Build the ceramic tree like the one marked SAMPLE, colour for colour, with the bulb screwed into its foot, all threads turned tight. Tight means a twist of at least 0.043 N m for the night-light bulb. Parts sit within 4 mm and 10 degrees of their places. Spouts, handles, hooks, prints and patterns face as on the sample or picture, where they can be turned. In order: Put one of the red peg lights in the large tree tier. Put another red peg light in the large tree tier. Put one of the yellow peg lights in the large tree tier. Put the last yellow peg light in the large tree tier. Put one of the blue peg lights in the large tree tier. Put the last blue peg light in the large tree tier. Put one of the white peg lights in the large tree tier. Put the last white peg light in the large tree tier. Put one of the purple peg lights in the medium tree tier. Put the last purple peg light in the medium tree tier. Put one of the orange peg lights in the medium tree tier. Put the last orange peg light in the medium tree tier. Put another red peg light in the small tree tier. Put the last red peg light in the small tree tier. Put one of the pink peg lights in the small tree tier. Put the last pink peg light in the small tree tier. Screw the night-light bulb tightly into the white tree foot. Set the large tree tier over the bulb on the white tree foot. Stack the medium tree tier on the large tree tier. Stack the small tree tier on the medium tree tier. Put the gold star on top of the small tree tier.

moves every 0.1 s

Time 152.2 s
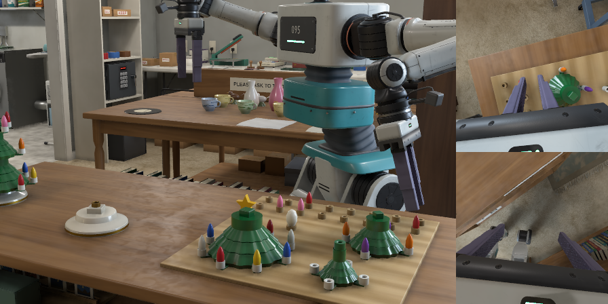C513 R467543683500600500462500593128e474487758 L590591529526595483448499415028e641505563

L509513521497500493500
L504509510
hold
L500501500
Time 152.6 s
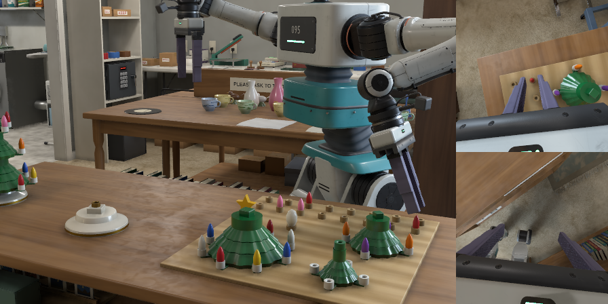C513 R467543683500600500462500593128e474487758 L592594535532593480448499415028e640505562

hold
hold
hold
L500507500
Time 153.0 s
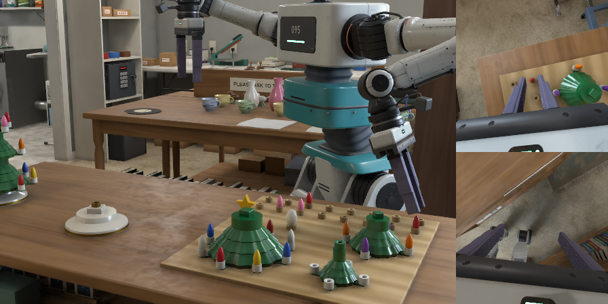C513 R467543683500600500462500593128e474487758 L592595535531593480448500415028e640505562

L500515500
L500518500500500499500
L500516500
L500511500
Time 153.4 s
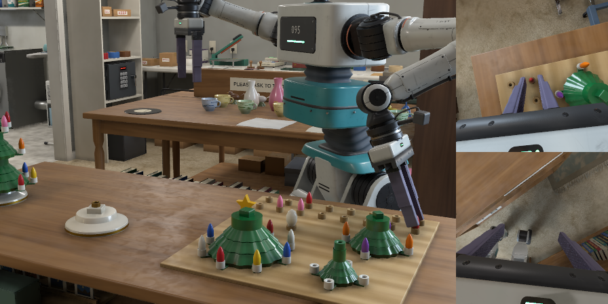C513 R467543683500600500462500593128e474487758 L592602535532593480448500415028e637505559

L500505500
hold
hold
L500500500500499500481
hold
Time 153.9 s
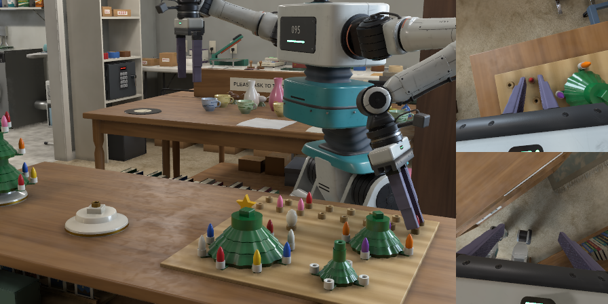C513 R467543683500600500462500593128e474487758 L592603535532593481448500414028e636505559

hold
hold
hold
hold
L500498500500500500496
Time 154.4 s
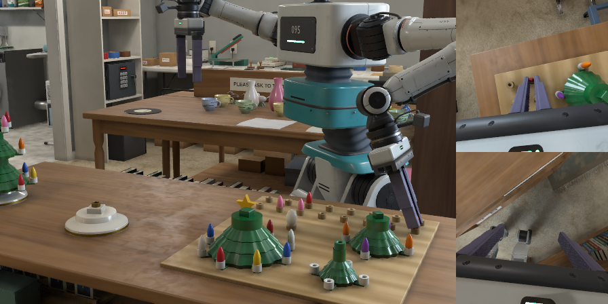C513 R467543683500600500462500593128e474487758 L592603535532593481449500414012e636505559

L500491500
L500482499
L498477491e507502505
L494476481
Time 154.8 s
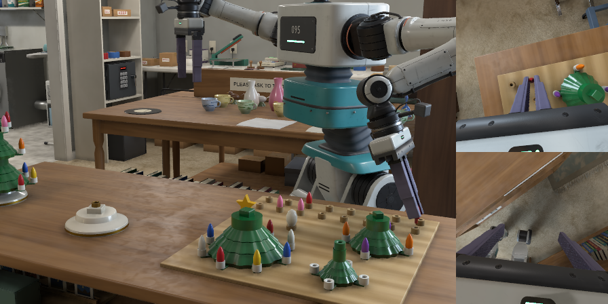C513 R467543684500600500462500593128e474487758 L592596533532593481448500414012e638505561

L489481468500500500500
L485487458
L481492454
L479494455
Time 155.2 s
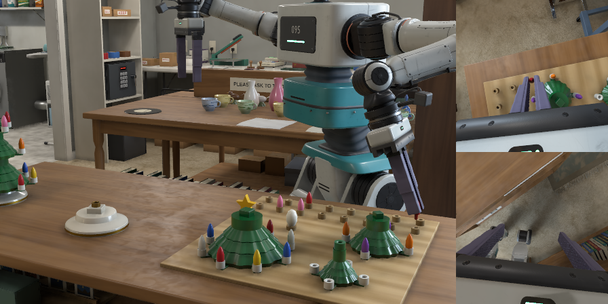C513 R467543683500600500462500593128e474487758 L585589517532593482449501414012e631508556

L477497456
L475498456
L472500458
L470501459
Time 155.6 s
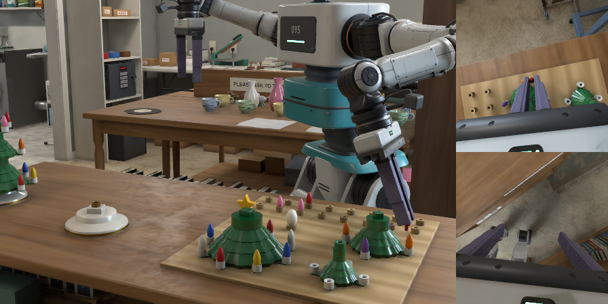C513 R467543683500600500462500593128e474487758 L575588498532593482449501414012e616511548

L468502461
L466504462
L465507464e445507492
L465509467
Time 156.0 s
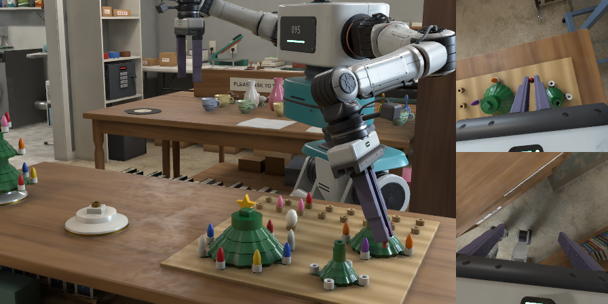C513 R467543683500600500462500593128e474487758 L560590482532593482449501414012e594516543

L472509476
L483511486
L493508492
hold
